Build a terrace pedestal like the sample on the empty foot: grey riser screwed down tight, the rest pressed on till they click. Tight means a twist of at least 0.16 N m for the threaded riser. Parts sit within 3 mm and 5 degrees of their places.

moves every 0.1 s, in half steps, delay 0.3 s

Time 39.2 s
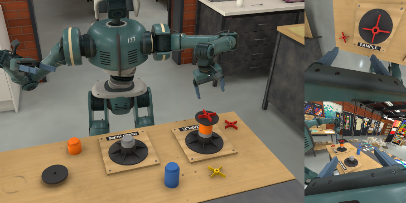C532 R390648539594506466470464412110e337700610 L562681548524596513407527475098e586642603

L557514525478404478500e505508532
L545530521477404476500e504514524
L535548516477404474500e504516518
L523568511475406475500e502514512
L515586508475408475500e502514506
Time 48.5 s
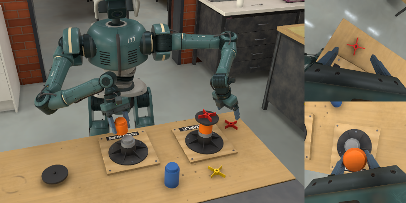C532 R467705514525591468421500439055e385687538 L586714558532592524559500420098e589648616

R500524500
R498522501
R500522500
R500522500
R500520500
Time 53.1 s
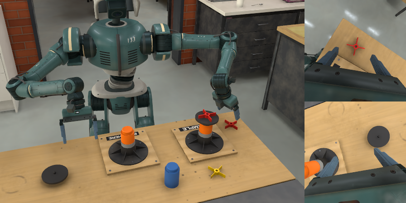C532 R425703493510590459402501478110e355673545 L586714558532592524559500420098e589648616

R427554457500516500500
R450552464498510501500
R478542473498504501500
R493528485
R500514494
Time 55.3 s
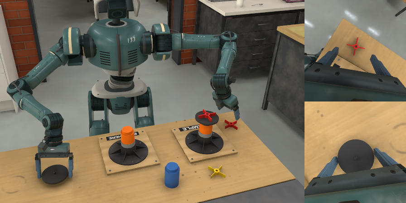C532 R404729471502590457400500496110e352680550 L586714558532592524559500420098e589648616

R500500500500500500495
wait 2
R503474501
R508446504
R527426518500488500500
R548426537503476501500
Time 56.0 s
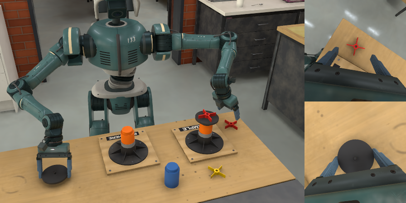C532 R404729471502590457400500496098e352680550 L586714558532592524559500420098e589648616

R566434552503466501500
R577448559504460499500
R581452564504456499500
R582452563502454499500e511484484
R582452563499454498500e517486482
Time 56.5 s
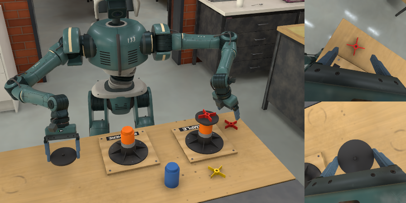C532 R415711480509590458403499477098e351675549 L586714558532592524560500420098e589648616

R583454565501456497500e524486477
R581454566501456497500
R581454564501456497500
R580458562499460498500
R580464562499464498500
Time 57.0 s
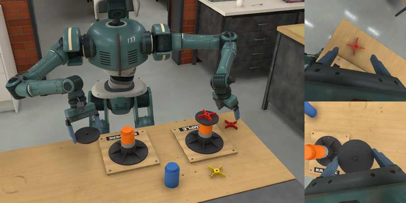C532 R437699498525591467420500440098e355672544 L586714558532592524559500420098e589648616

R567482547499476498500
R549498532500488500500
R527504516
R513500506
hold
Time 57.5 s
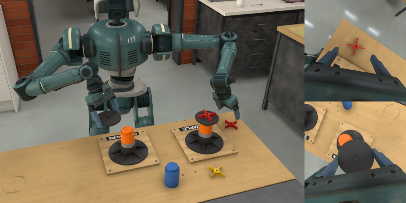C532 R456691513535590475442500418098e366670537 L586714558532592524559500420098e589648616

hold
hold
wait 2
R524504490499500498500
R549506482
R566508476499500498500
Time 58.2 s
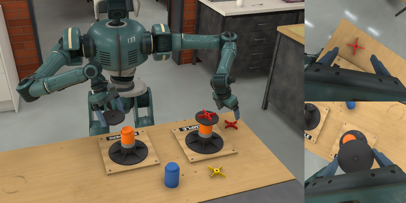C532 R458691515535590476443500418098e369670536 L586714558532592524559500420098e589648616

R564510476497500497490
R544516485
R521522493
R506524498
R500524500
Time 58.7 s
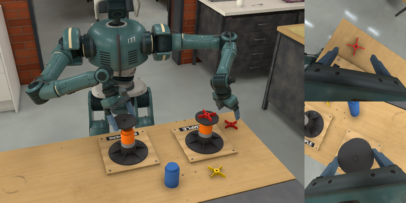C532 R472693510537590475443500418098e380671532 L586714558532592524559500420098e589648616

R500522500
R498526501
R498532501
R500538500
R500546500
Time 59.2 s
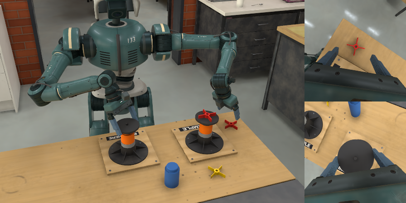C532 R473698509538589474443500418098e382673533 L586714559532592524559500420098e589648616

R500550500
R498546501
hold
hold
R498528501505500503500
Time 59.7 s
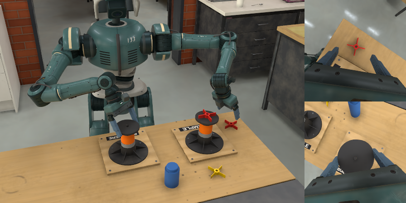C532 R473699509539588472443499418098e381675533 L586714559532592523559500420098e589648616

R500514500503500501500
R500504500503500501500
R500498500502500499500
R500496500
hold
hold
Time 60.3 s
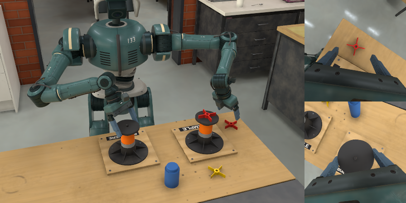C532 R473699509539588472443499418098e381675533 L586714558532592524559500420098e589649616

R500496500499500498512
hold
hold
hold
hold
hold
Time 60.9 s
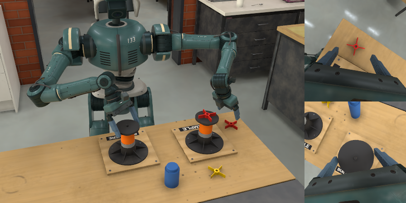C532 R473699509540587471443499418110e380674534 L586714558532592524559500420098e589648616

R490480508 L508524506
R475456515 L516546509
R451444517501508502500 L519552513501500497500
R429448515503518501500 L516542509
R408460510503524501500 L511528507
R398476505501528502500 L504514505
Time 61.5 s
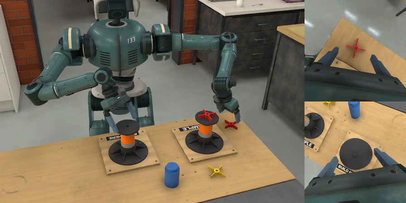C532 R470693511539587471442499418110e378672533 L588720560532592524560500420098e589649617

R395482502500530500500
R395486502500528500500
R395486502501528502500
R398486503501526502500
R416488501500518500500
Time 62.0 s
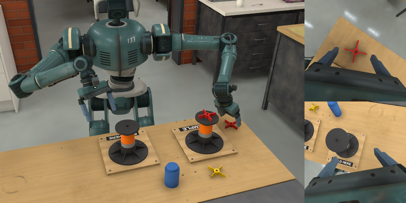C532 R444684513532587463425500434110e361668539 L590726561533591524560500420098e589651617

R439490501500508500500
R466494501
hold
hold
hold
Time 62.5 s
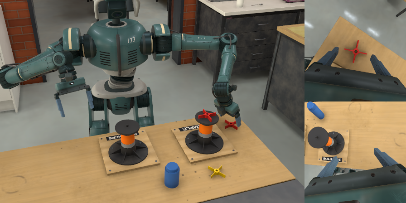C532 R422681513525588459415500448110e343664552 L590726561533591524559500420098e589651617

hold
L509514501500502500492
L516526505500504500500
L517530507
L513524506
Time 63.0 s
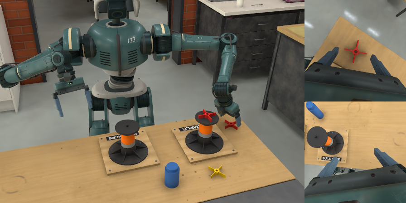C532 R422681513525588459415499447110e342664554 L590726561533591524559500420098e589651617

L506514504
hold
hold
hold
L500500500500500500486
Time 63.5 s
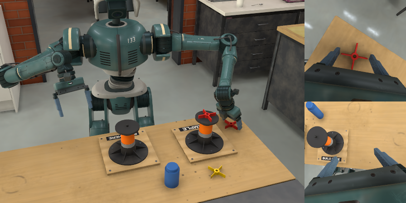C532 R422681513525588459415499447110e342664553 L593732562534591524558500419090e589652617

hold
hold
hold
L500500500500500500494
hold
hold
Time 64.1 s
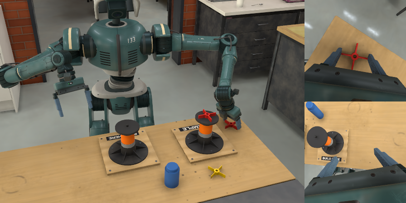C532 R422681513525588459415499447110e342664553 L593732563534591524558500419079e589652617

hold
L500470500
L500436500
L499410498501504502500
L499398498501510502500
L499392498501520502500
L495392497499530504500
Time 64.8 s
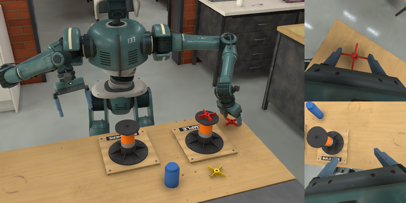C532 R422681513525588459415499447110e342664553 L593725562534591523558499418079e589651620

L477396489499542504500
L457408479499550504500
L432434468500552506500
L413456460500552506500e498474463
L401476457499546504500e496464451
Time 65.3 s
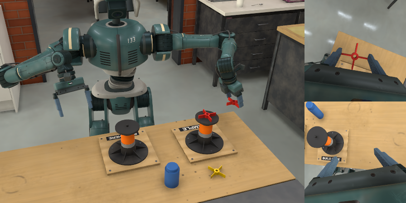C532 R422681513525588459415499447110e342664553 L591697561535593514538500407079e589650626

L397488457499544503500
L395494457499542503500
L395494457499542503500
L394494455499542503500
L395492457499542503500
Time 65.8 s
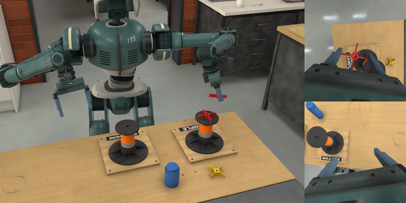C532 R422681513525588459415499447110e342664554 L568686551535594498493501400079e588643616

L395492457498544501500e468464424
L393492458498544501500e459460423
L395492457498542501500
L394492455498542501500
L392492456496544499500
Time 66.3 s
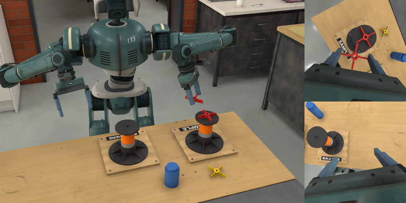C532 R422681513525588459415499447110e342664553 L540684540530594485455500411079e582634596

L396490459496542499500
L396490459496542499500e437480437
L396492459495542497500e434480442
L393492458495542497500
L393494458497538497500
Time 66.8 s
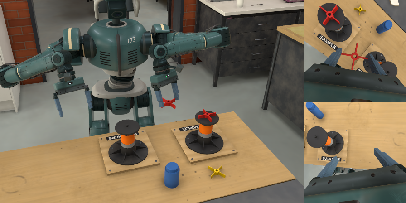C532 R422681513525588459415499447110e342664553 L512682528523593472424499435079e568627575

L397502459497532497500
L403514463496524499500
L427526472496514501500
L454530482
L480520490500500500500
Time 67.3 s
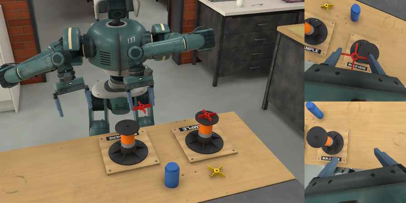C532 R422681513525588459415499447110e342664553 L484680517514592463406500465079e548624559

L490510495
hold
hold
hold
hold
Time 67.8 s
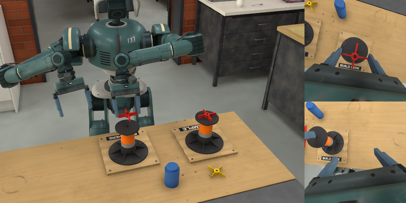C532 R422681513525588459415499447110e342664553 L472686512512591461404500471079e538627553

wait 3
L499516485501500502490
L500530475
L499536479501500502500
L499530492
L500526500e499506498
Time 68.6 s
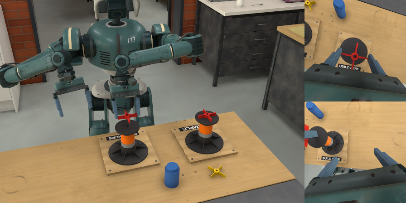C532 R422681513525588459415499447110e342664553 L472688510511592461404499471079e538628553

L500526500
L500526500
L500524500
L500534500
R501502497500502500500 L503542501
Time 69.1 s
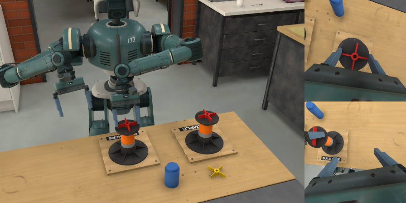C532 R422681513525588459415499447110e342664553 L472695508510591461404498471079e537632552

L503544501
hold
hold
hold
L502524499503500501500
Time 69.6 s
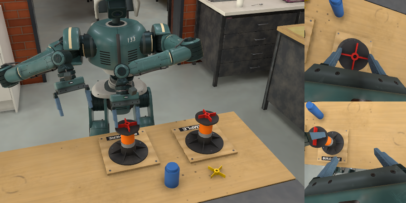C532 R422681514525587458415499448110e342664553 L472696508511590459404498471079e537632551

L502510499
R499502496 L502502499500500500500
R499500498 L500496500
hold
hold
L500496500498500501511
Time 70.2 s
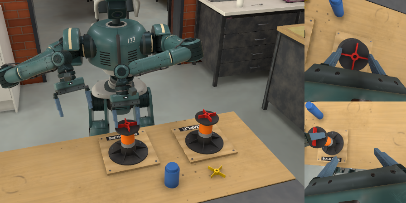C532 R422681513525588458415499448110e342664553 L472696508511590459404498471079e537632552

hold
hold
hold
hold
hold
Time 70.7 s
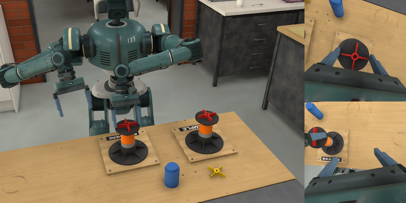C532 R422681513525588458415499448110e342664553 L472695508511590458404498471090e537632552

L499480509
L497456516
L498432518
L496418514
L498410507
L499412503
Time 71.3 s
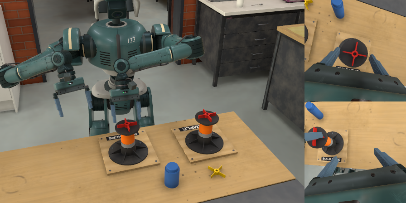C532 R422681513525588458415499448110e342664553 L472689510511590458404498471090e538629552

L500430500e496464514
L500450500e496472512
L500472500
L499488498
hold
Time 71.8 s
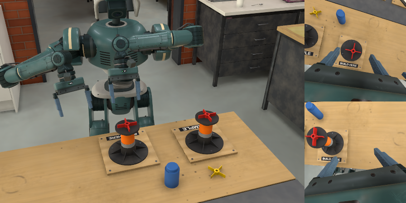C532 R422681513525588458415499448110e342664553 L471668512511590458404498471090e538619556

L500500500
hold
hold
hold
hold
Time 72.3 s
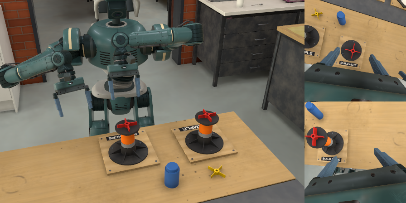C532 R422681513525588458415499448110e342664553 L471665512511590458404498471090e537617557

hold
hold
hold
hold
hold
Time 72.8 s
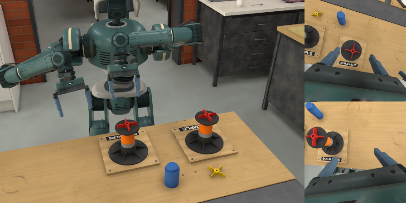C532 R422681513525588458415499448110e342664553 L471665512511590458404498471090e537617557

done
